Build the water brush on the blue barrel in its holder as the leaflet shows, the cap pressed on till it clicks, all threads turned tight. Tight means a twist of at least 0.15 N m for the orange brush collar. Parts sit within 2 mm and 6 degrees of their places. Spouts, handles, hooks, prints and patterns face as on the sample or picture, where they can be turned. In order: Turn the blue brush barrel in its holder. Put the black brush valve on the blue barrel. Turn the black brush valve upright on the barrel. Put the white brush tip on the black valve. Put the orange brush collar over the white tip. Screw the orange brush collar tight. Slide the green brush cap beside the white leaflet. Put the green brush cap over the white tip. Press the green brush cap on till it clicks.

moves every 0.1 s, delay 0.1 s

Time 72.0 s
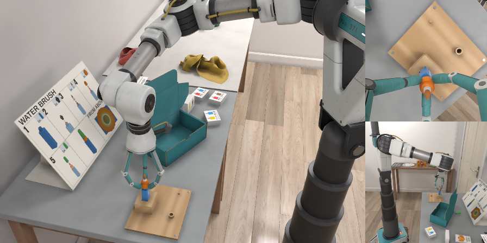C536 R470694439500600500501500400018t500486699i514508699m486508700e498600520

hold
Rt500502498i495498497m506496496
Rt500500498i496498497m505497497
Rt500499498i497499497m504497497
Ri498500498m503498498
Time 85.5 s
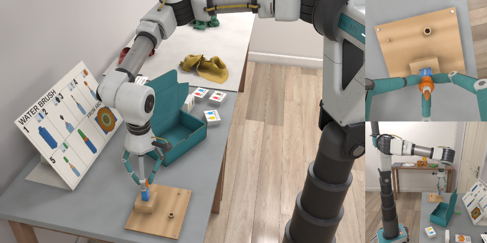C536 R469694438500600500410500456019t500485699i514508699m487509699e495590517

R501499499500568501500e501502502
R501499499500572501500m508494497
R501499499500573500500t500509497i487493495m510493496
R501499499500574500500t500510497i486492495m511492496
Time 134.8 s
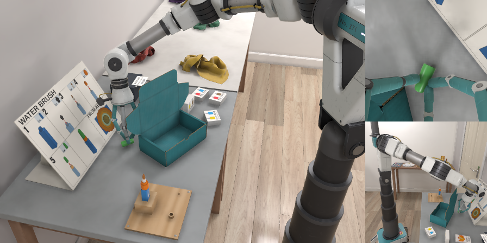C536 R445713512509597475495525597011t500482699i507507697m496508698e517603550

R485495494498507499500i500494498m504487496
R491496496
hold
hold
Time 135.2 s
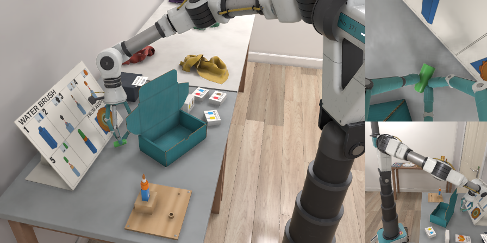C536 R440712510508596472502527596011t500482699i507506696m496507698e515605547

hold
Rt500512496i500495500m503487496
hold
R501499499499500501500
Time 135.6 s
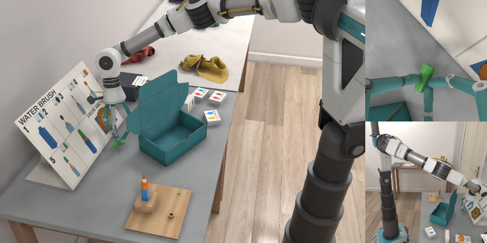C536 R440712510508596472503527596011t500482699i507506697m496507698e515605546

R503502499499500505500
R505506500499500508500i502495499m503486496
R507508500499500511500
R507508499498500512500
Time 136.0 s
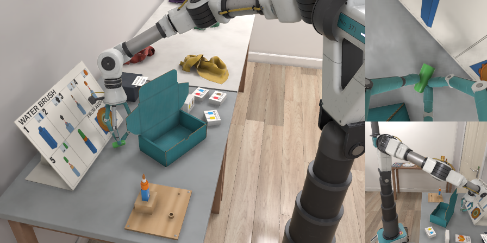C536 R440714510503596472501528596011t500482699i508506697m495507698e518605550

R506506499498500510500
hold
R502501499t500508498i501497501m502493498
Rt500503500i500502501m501501500
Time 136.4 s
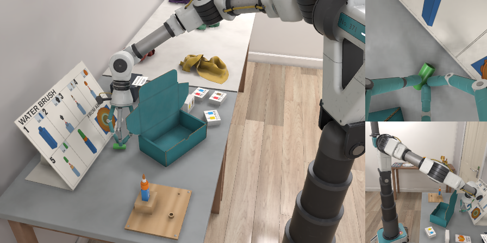C536 R441715510493595470498530595005t500486697i509502696m496500696e522604555

hold
hold
R501501499t500501500i501501500m498501501
R502500499501500499500t500496501i506503501m492504502
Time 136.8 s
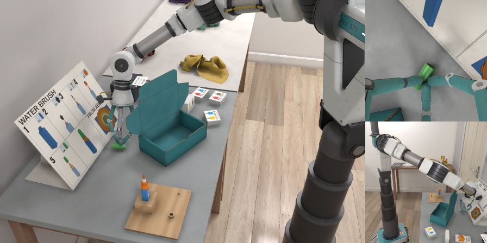C536 R441715510493595469498530595005t500487698i508505697m497502696e522604555

R501498499503501499500t500491501i510506502m485508503
R501495497505501499500t500490501i510506502m485509502
R500493494509502498500t500493501
R499492492514503497500t500497501i503502501
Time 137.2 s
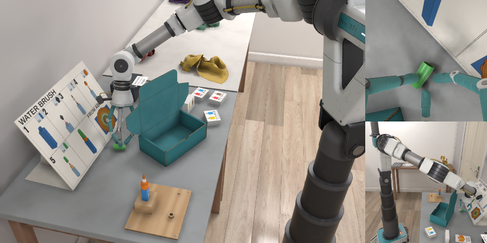C536 R440715510493596473499527596032t500477699i519511699m481511699e521603554

R498492490518504497500t500500501
R498492491519504497500t500501500
R498493492517503498500
R498494495513503499500
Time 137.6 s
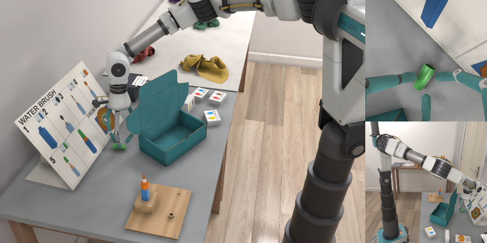C536 R440713508496599490503510599035t500476700i521512700m479512699e515599549

R499496497509502499500
hold
R501498499502500500500
hold
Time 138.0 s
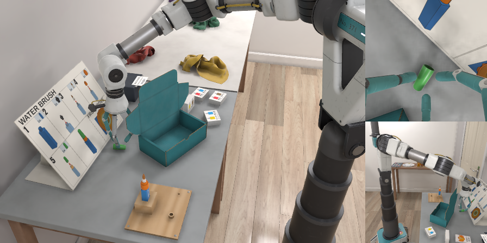C536 R439713508497600500505500600035t500476699i521512700m479512699e512598546

hold
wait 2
R502500499
R502503498
R502507498
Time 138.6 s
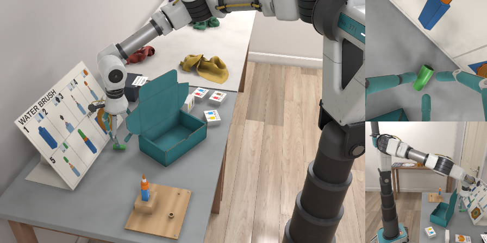C536 R439713508497600500505500600035t500476699i521512700m479512699e512599546

R501510498
R501510498
R501508498
hold
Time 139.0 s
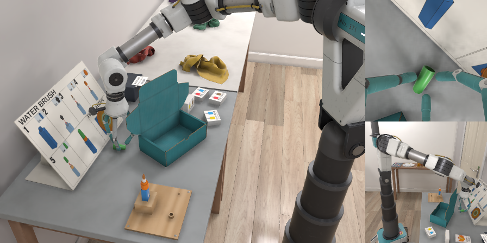C536 R439716508497600500505500600035t500476699i521512700m479512699e511600544

hold
hold
hold
hold
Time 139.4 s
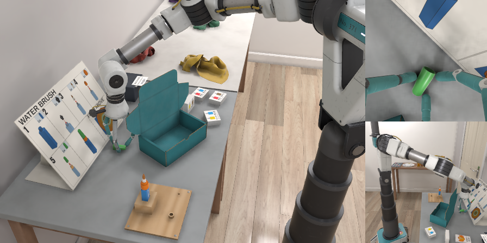C536 R439717508497600500505500600035t500476699i521512700m479512699e511601544

hold
Rt500504500i496498500m502499501
Rt500505500i495497500m503498501
Rt500505500m504498500
Rt500505500i496497500m505497500
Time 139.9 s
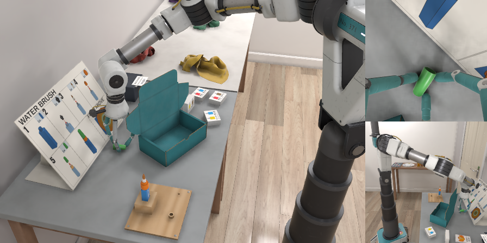C536 R439717508497600500505500600029t500480700i517510700m481511700e511601544

Rt500503499i497498499m504498499
Rt500506498i491494497m508495497
Rt500511496i487491494m511492495
Rt500512496m509492496
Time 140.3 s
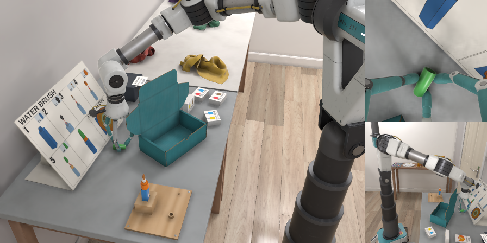C536 R439717508497600500505500600021t500481699i512509699m487510698e511601544

Rt500514496i494491497m505492498
Rt500512496i499490499m501492499
Ri501489499m500492499
R501497500
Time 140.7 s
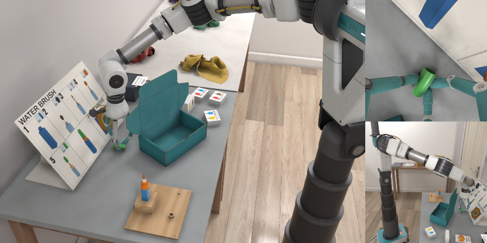C536 R439717508497600500505500600015t500481699i507508697m491508697e511601544

R501495500t500513496i501489499m499492499
R501491500
R501489500t500514496i501489499m498492500
R500490500t500513496i492493496m507494497
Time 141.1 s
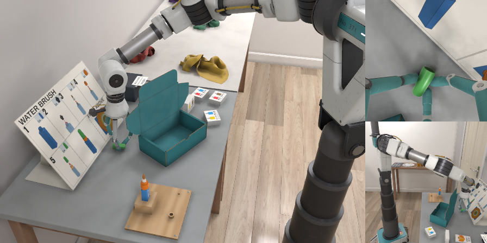C536 R439716508497600500505500600016t500480699i509507698m491508697e512600545

R500492499
R500494499
Ri497492498m503493498
hold
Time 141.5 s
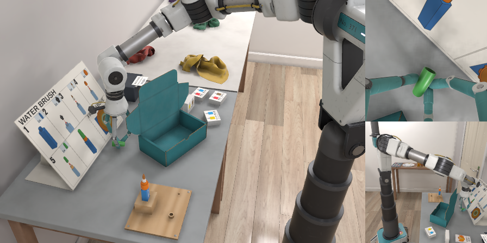C536 R439714508497600500505500600013t500481699i505508696m494508696e512599545

Ri498491498m502492498
hold
Ri499490498
R500496498500502500500
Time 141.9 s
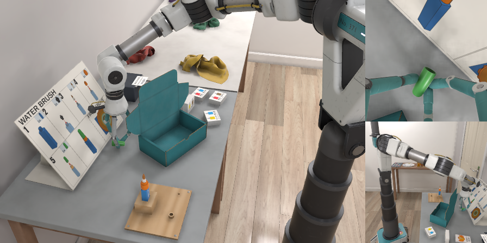C536 R439714508497600500505500600013t500481699i505508697m494508696e512599545

R497492496499504499500
R491484491498508497500m501492499
R485476486497511494500
R480467481496515493500
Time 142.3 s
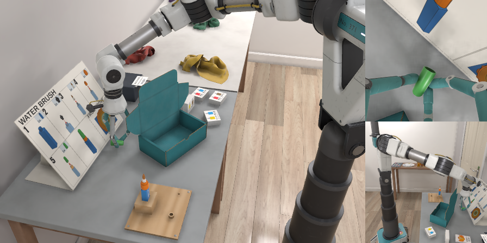C536 R437711507499600499511501599013t500481699i506508697m494508697e510599543

R478461477495519491500i500490498m501492498
R478456473494521491500
R481454470494522491500
R485453467494522491500i500490499m499492499
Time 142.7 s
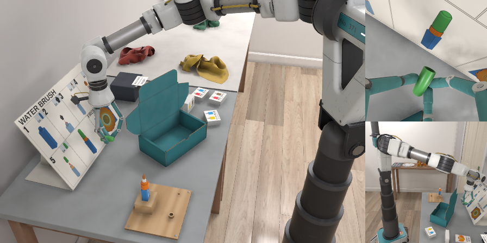C536 R431700499507599492531505595013t500480699i506507697m494507696e504597534

R490452465494522491500i495493498m504494499
R495451463493522491500
R499451461492522492500e493486489
R504451460491522492500
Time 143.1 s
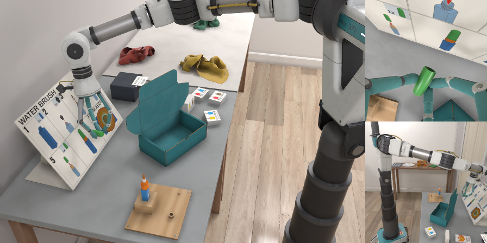C536 R427685487514597482554507584013t500481699i505508697m495508697e500593528

R508452459491522493500
R512454458490522493500
R516456458489521493500
R519458458488521493500
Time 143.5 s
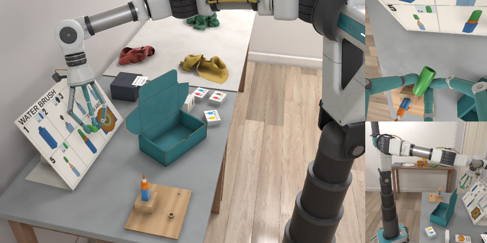C536 R429670473516594469573510567013t500481699i505508697m495508697e501589531

R521459458487521494500m503493497
R524462459485520494500
R527464460484519494500
R528468462483519495500
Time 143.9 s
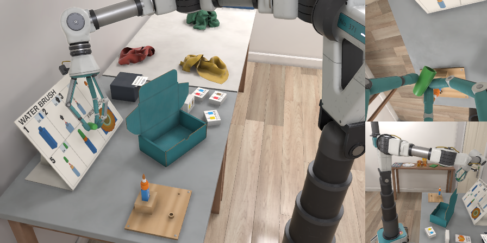C536 R435657459513587453587513547013t500481699i505508697m495508696e505588539

R529472464483518495500
R529476466482518496500
R530479467481517496500i497491498m502493498
R530483470481516497500
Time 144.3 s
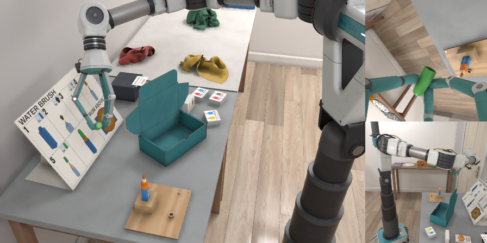C536 R443648446505576435596515525013t500481699i505508697m495508696e512591549

R530486472480515497500
R529491475479515497500
R528495477478514498500
R527499480478514498500
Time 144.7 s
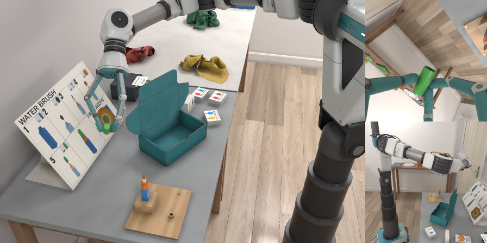C536 R452643436495560420599515505013t500481699i505508697m495508696e521596557

R526502482478513499500
R524506485478513499500
R523510488478512499500e535535514
R520513491479512500500e537540510
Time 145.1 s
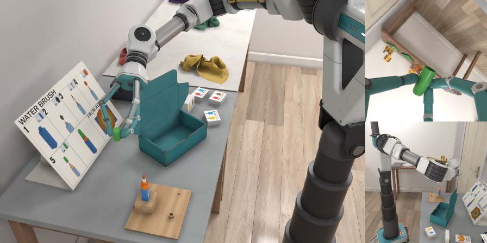C536 R459642430483539410598513488013t500481699i505508697m495508696e531604563

R518516494480511500500e539547505
R516519496481511500500
R514523499482511500500
R513527502482512501500
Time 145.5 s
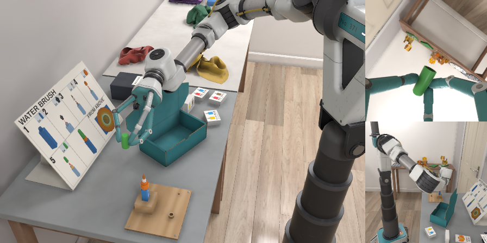C536 R464646428473519406596508474013t500481699i505508697m495508696e543620563

R512533507481513501500
R512540510481515501500i497490497m502492498
R511546514484518500500
R511549516487520499500
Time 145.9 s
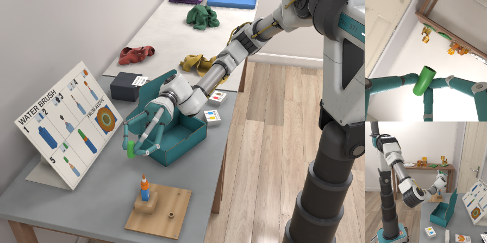C536 R466655430460499408592502460012t500481699i505507697m494507696e566645553

R512546515493522498500
R513541513498523498500
R513532509502523497500
R513524505505521497500
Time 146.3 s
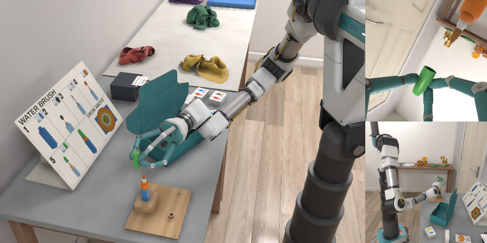C536 R468668435442493419582497442012t500480699i505507697m494507696e585657542

R510515502505517497500
R508509501505512498500i498490498
R505503500503508499500
hold
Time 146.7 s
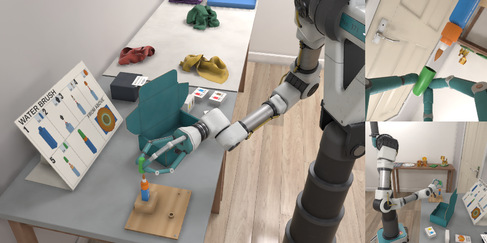C536 R470675437426499432568498426012t500480699i505507697m494507696e604663526

hold
hold
hold
R500502499500500499500
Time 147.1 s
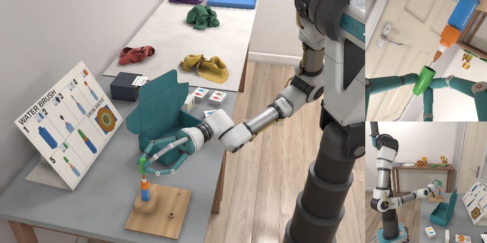C536 R471675437425500434566498425012t500480699i505507697m494507696e605664525

R500506500499500497500i498490498m501493499
R500513500499500496500
R500519500
R500522500
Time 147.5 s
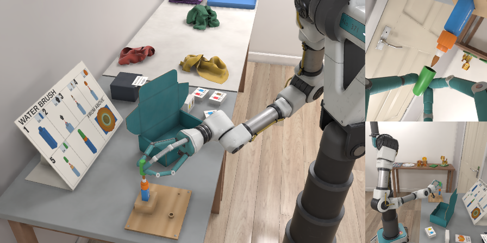C536 R470679438425502434566496425013t500480699i505507697m494507697e605664525

R501521499500500499500
R501517499
R501513499
R501509499
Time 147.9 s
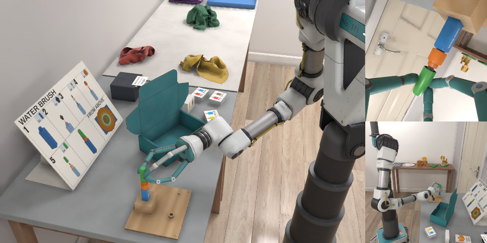C536 R470685438425502434566495425013t500480699i505507697m494507697e605665523

R501506499
hold
hold
hold
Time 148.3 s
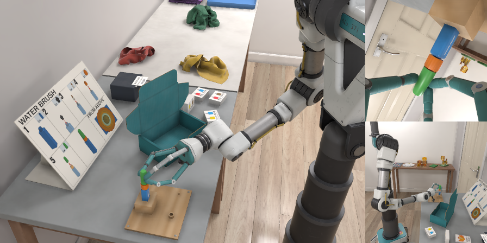C536 R470687438425502434565495425013t500480699i505507697m494507697e605665522

hold
Rt500507498i499495499m501496499
Rt500501500i500500501m501500500
Rt500499500i501500500m499500500
Rt500499500i502500500m498501500
Rt500498500i502501500m497501500
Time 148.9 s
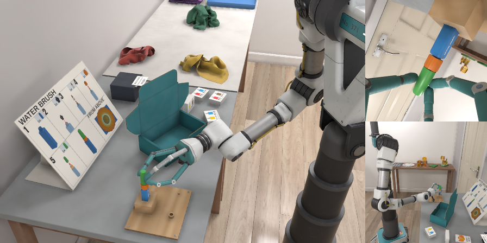C536 R470687437425502434566495425016t500478700i506508697m494509697e605665522

Rt500498500i503501500m497501500
Rt500493500i513505501m489504501
Rt500495500i513504501m488504502
Rt500498500i510503502m490503502
